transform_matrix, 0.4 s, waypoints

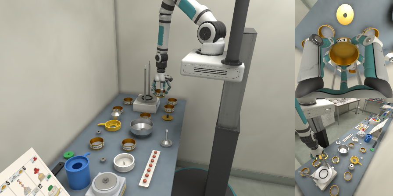R 381 -153 181, 0 1 -100, 99 15 0, 74, tips 0 -45 146, 43 -14 146, 27 37 147, -26 36 147, -42 -14 146. Base. Camera -49 1170 749, 34 -85 -41, -93 -38 1
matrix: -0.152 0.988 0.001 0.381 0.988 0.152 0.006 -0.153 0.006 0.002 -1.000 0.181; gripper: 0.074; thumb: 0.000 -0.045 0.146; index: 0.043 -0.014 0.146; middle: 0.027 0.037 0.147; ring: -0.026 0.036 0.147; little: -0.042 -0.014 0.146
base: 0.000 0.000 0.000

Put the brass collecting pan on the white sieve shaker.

matrix: -0.152 0.988 -0.001 0.385 0.988 0.152 0.002 -0.221 0.002 -0.001 -1.000 0.147; gripper: 0.059; thumb: 0.000 -0.033 0.143; index: 0.028 -0.007 0.141; middle: 0.018 0.023 0.142; ring: -0.016 0.024 0.143; little: -0.027 -0.010 0.142
